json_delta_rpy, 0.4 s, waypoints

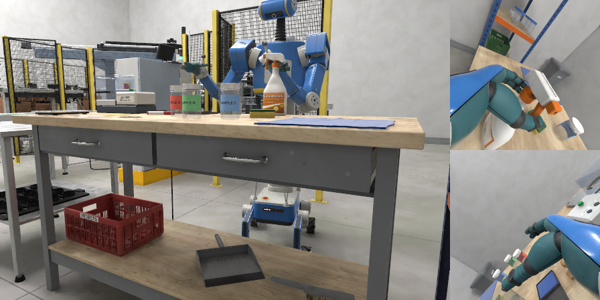R 420 -389 1134, 72 70 4, 70 -72 -2, 96, tips 15 -12 123, 21 106 124, 4 106 125. L 592 52 1094, 94 -20 -28, -17 -97 15, 66, tips 15 -7 124, 21 -87 125, 4 -87 125. Base. Camera 2014 304 944, -94 -31 -15, -32 95 0

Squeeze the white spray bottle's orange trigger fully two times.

{"right": {"position": {"x": -0.1, "y": 0.8, "z": 0.4}, "rotation": {"roll": -0.1, "pitch": -0.1, "yaw": 0.0}}, "left": {"position": {"x": 2.5, "y": 5.1, "z": 0.0}, "rotation": {"roll": -0.1, "pitch": 0.0, "yaw": 0.5}, "grip": 0.47, "thumb": {"thumb_x": 1.3, "thumb_y": -16.4, "thumb_z": 0.1}, "index": {"index_x": 0.1, "index_y": 12.2, "index_z": 0.2}, "middle": {"middle_x": -0.1, "middle_y": 6.5, "middle_z": 0.5}}}
